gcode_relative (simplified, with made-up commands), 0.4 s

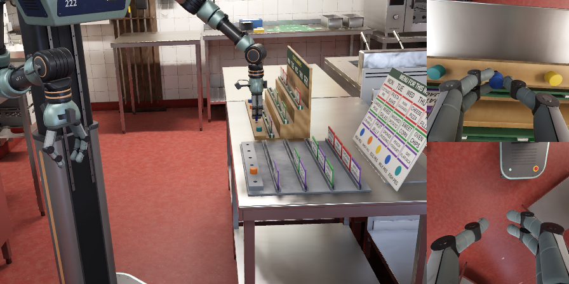R 276 -240 169, 0 0 -100, -2 100 0, 26, tips 0 -22 146, 12 21 147, -12 21 147. L 232 628 54, 0 0 -100, -65 76 0, 12, tips 0 15 145, 12 -14 147, -12 -15 146. Base. Camera 1246 -823 594, -61 71 -35, 77 64 -4

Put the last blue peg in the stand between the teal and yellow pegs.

T1 G91 G1 X0.0 Y0.0 Z0.0 A0.0 B0.0 C0.0 S25.8
T2 G91 G1 X2.2 Y-0.4 Z-7.3 A-0.1 B0.0 C-0.5 S0.2
